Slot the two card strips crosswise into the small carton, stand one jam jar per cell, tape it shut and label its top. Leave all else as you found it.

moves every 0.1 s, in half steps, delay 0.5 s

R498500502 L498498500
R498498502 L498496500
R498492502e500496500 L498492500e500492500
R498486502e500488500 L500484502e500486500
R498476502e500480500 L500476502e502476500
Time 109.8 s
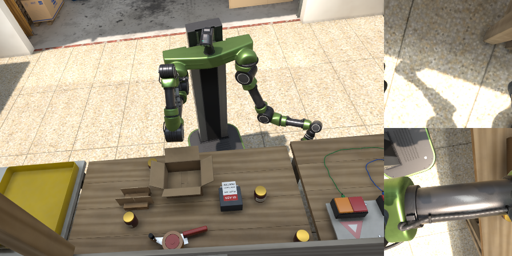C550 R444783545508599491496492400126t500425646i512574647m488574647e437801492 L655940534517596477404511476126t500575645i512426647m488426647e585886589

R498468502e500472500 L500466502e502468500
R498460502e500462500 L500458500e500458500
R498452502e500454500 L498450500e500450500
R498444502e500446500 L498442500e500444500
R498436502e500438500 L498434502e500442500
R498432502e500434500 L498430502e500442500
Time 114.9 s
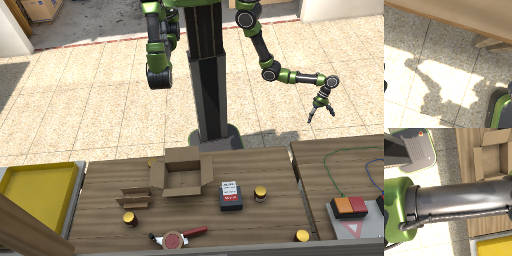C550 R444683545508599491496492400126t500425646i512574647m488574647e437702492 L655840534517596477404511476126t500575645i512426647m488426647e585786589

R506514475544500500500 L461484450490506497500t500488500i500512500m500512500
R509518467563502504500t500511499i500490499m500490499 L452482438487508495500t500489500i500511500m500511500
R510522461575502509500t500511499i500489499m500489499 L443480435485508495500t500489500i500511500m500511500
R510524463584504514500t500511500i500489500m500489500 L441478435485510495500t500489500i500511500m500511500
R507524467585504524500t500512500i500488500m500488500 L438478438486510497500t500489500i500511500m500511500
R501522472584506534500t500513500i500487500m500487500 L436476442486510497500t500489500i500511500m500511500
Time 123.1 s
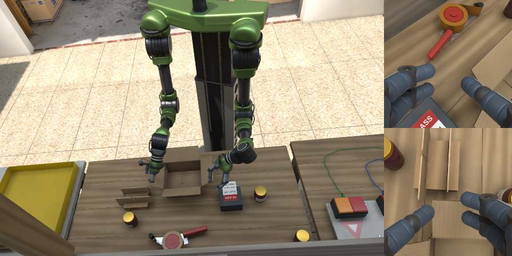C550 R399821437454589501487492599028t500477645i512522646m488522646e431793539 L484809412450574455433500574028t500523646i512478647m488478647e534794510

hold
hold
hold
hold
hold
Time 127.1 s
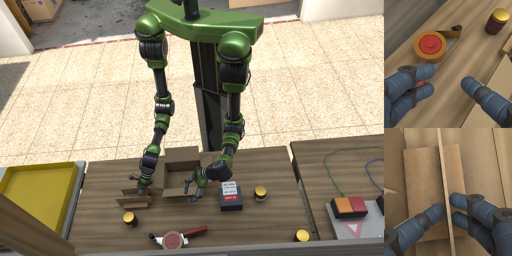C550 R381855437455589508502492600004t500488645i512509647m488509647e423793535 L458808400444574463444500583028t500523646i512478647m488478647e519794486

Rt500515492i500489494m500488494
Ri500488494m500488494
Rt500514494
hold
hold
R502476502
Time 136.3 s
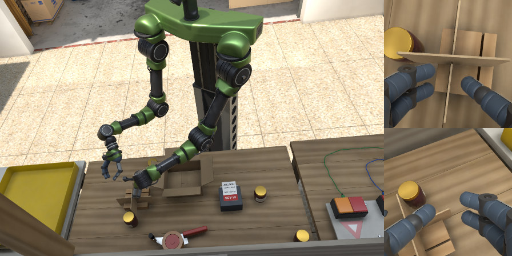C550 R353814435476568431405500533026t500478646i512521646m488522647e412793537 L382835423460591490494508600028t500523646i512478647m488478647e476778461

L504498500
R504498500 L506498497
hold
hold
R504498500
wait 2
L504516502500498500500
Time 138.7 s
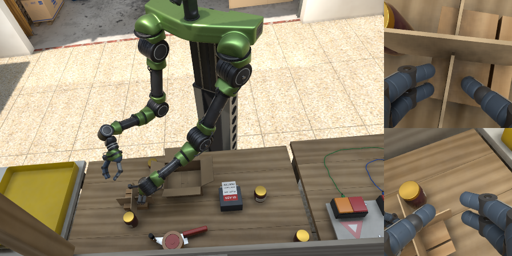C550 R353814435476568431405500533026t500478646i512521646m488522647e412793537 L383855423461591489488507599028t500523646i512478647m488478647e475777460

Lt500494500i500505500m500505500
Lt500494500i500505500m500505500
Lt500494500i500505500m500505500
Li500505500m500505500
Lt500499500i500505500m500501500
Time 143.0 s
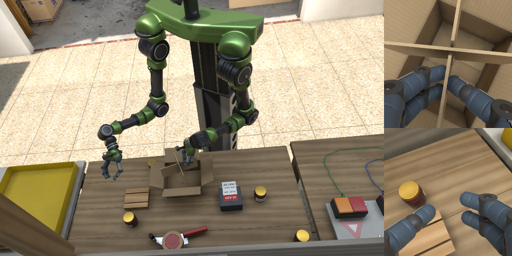C550 R353814435476568431405500533026t500478646i512521646m488522647e412793537 L451822456465591477461508592000t500506645i512492646m488491646e538791508

L502508502
L500528500500498500500
L498548500500496498500
L496562500500494498500
L496564500
L498562500500500500500
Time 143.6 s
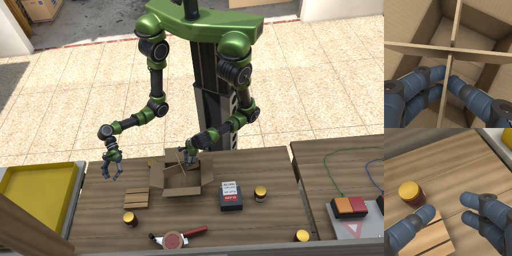C550 R353814435476568431405500533026t500478646i512521646m488522647e412792537 L452824456465591477460508591000t500506645i512492646m488491646e541790511

L500556498500510500500
L502552496500518500500t500486493i500512494m500513494
L503550492500524500500
L505550491500528500500
L503546492500528500500
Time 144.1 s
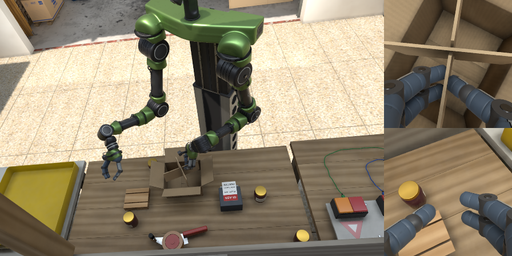C550 R353814435476568431405500533026t500478646i512521646m488522647e412793537 L451834456467591476458509590000t500506645i512492646m488491646e542790511

L503542494500524500500
L504540496500522500500
L504540496500520500500
L501538494500518500500
L502536496500516500500
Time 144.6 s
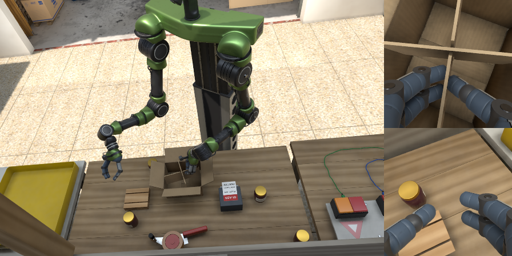C550 R353814435476568431405500533026t500478646i512521646m488522647e412793537 L451845455464591481471509595000t500506645i512492646m488491646e539791510

L502528496500514500500
L502518498
Lt500493497i500506498m500506498
Lt500501500i500501500m500500501
Lt500502500i500499500m500498500
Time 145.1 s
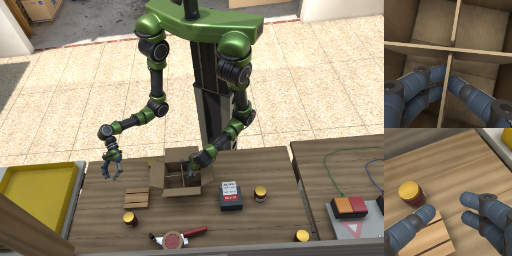C550 R353814435476568431405500533026t500478646i512521646m488522647e412793537 L452853454461591486485508599000t500506645i512492646m488491646e535792507

Lt500503500i500497500m500497500
Lt500503500i500496500m500496500
Lt500509500i500492500m500492500
Lt500510500i500492500
hold
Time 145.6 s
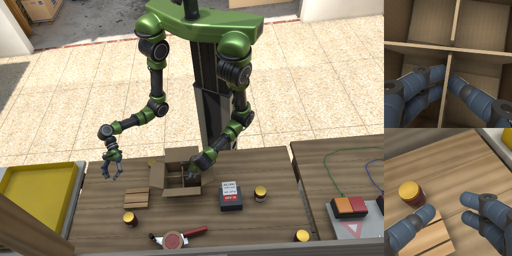C550 R353814435476568431405500533026t500478646i512521646m488522647e412792537 L452856453460591488490508599000t500508645i512491646m488490647e533792506

hold
Lt500502500
Lm500499500
hold
hold
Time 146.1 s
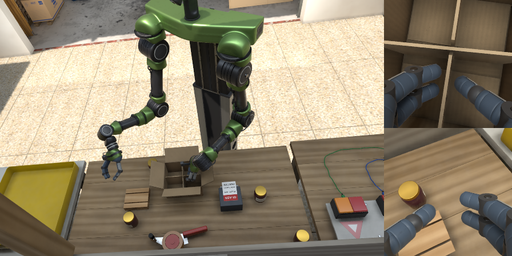C550 R353814435476568431405500533026t500478646i512521646m488522647e412793537 L452856453461591488490508599017t500517645i512483646m488483647e533792506

L504476502
L506450501
L508420503
L510400503
L512382503
L516376498500496500500t500504500i500495500m500496500
L530396479502480496500t500513500i500487500m500487500
L546426457501460492500t500521500i500479500m500479500
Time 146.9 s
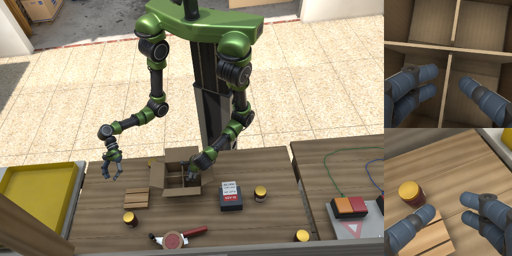C550 R353814435476568431405500533026t500478646i512521646m488522647e412793537 L452852453461591488490508599022t500520645i512481646m488481647e534792507

L562458434503442490500t500520500i500480500m500479500
L573478421505430487500i500486500
L578490414507424487500
L582496414507422485500
L586496415507422487500m500499500
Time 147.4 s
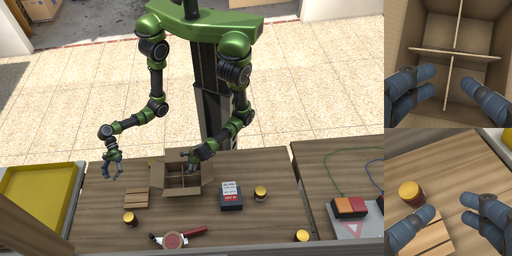C550 R353814435476568431405500533026t500478646i512521646m488522647e412793537 L455832453461591487487508599031t500524645i512477646m488477647e534792508

L588496417507422489500
L592496419509422491500
L595498420509422491500
L597498424509422493500
L597498426510422495500
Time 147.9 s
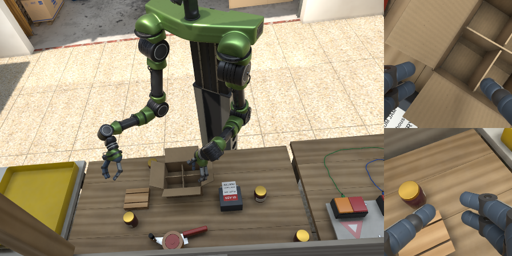C550 R353814435476568431405500533026t500478646i512521646m488522647e412793537 L469827438477595477446507584070t500544645i512457647m488457647e530792510

L602498430510422497500
L604496432510420497500
L606496435510420499500
L606496437508420501500
L609496439508422501500
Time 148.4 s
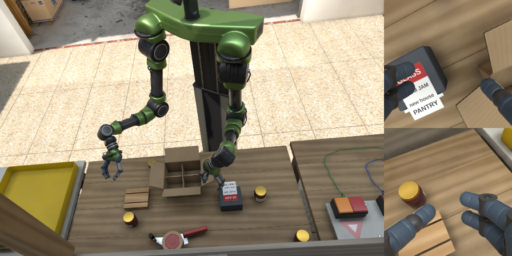C550 R353814435476568431405500533026t500478646i512521646m488522647e412793537 L487826421496597477411507545071t500544645i512457647m488456647e524793508

L609496443506422503500
L611496445507422505500
L613498447507422507500
L614496449505422508500
L616496452505422508500
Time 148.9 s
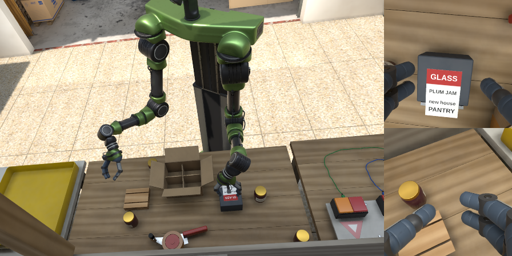C550 R353814435476568431405500533026t500478646i512521646m488522647e412793537 L508826407508599485401507492071t500544645i512457647m488456647e520794500

L616498454503422510500
L618500454501426510500
L620506450501434510500
L623514444499446508500
L623522440500460504500
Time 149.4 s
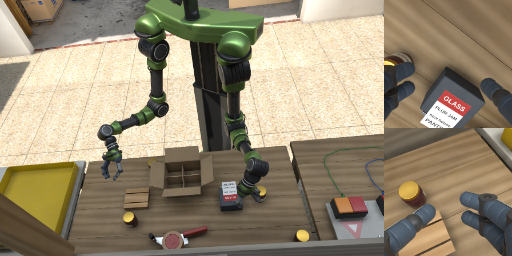C550 R353814435476568431405500533026t500478646i512521646m488522647e412793537 L530825396508600496418504443071t500544645i512457647m488456647e520794489

L622530434500472502500
L618536432500484500500
L616540428498492500500
L612542429
L606542433
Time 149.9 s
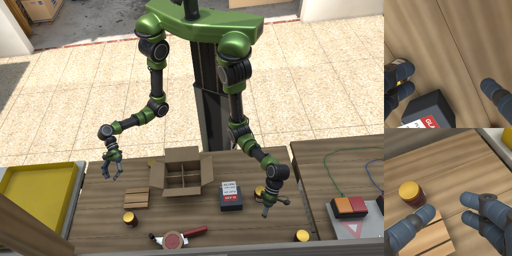C550 R353814435476568431405500533026t500478646i512521646m488522647e412793537 L555827385501600500457501410071t500544645i512457647m488456647e528793475

L589534445
L568526457
L542514474
hold
hold
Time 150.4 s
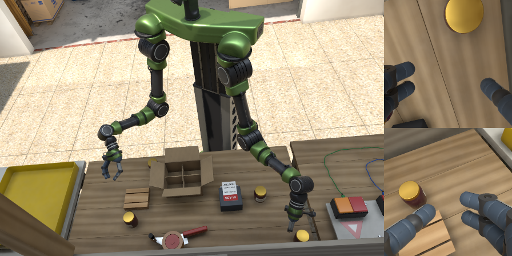C550 R353814435476568431405500533026t500478646i512521646m488522647e412793537 L577834372500600501466501406071t500544645i512457647m488456647e538788462

hold
L500498504
hold
hold
hold
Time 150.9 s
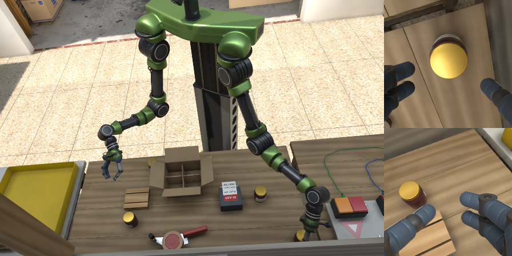C550 R353814435476568431405500533026t500478646i512521646m488522647e412793537 L590839364500600501466501406071t500544645i512457647m488456647e547781452

L498498504
L496498504
hold
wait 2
L500508502500492500500
L502520502500484500500
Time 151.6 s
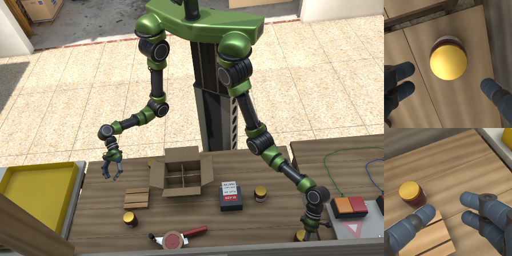C550 R353814435476568431405500533026t500478646i512521646m488522647e412793537 L590839364500600500466500406071t500544645i512457647m488456647e547781452

L502534502500476500500
L504544500500474500500
L504550500498476500500
L502552502498482500500
L500548502
L500542502
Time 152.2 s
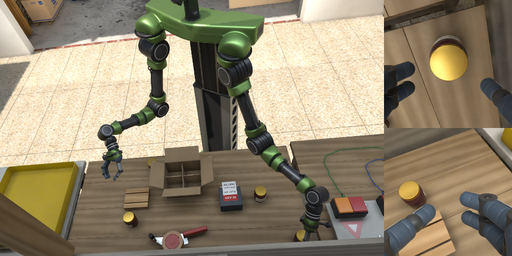C550 R353814435476568431405500533026t500478646i512521646m488522647e412793537 L590841364500600500469500405071t500544645i512457647m488456647e547781452

L500528502
hold
hold
L498500504t500496500i500504500m500504500
Lt500495500i500505500m500505500
